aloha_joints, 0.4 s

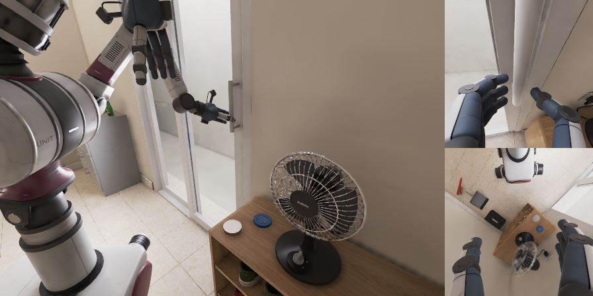R joints 153 16 79 84 -42 -99 -22, 460 -25 610, 0 0 -100, 0 100 0, 126, tips 0 -75 145, 23 74 147, 0 74 147, -23 74 147. L joints 159 20 -4 127 28 55 68, 618 435 381, 76 49 -43, 55 -84 0, 38, tips 0 29 145, 23 -26 146, 0 -26 146, -23 -27 146. Torso joints 154. Camera 623 -503 629, -4 92 -39, 100 2 -5
[2.772, 0.346, -0.069, 2.224, 0.488, 0.956, 1.180, 0.30, 0.000, 0.029, 0.145, 0.023, -0.026, 0.146, 0.000, -0.026, 0.146, -0.023, -0.027, 0.146, 2.662, 0.272, 1.385, 1.471, -0.739, -1.730, -0.385, 1.00, 0.000, -0.075, 0.145, 0.023, 0.074, 0.147, 0.000, 0.074, 0.147, -0.023, 0.074, 0.147, 0.154]

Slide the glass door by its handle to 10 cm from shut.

[2.755, 0.352, -0.070, 2.195, 0.480, 0.943, 1.176, 0.21, 0.000, 0.023, 0.145, 0.023, -0.020, 0.146, 0.000, -0.020, 0.146, -0.023, -0.020, 0.146, 2.662, 0.272, 1.385, 1.470, -0.739, -1.731, -0.385, 1.00, 0.000, -0.075, 0.145, 0.023, 0.074, 0.147, 0.000, 0.074, 0.147, -0.023, 0.074, 0.147, 0.154]
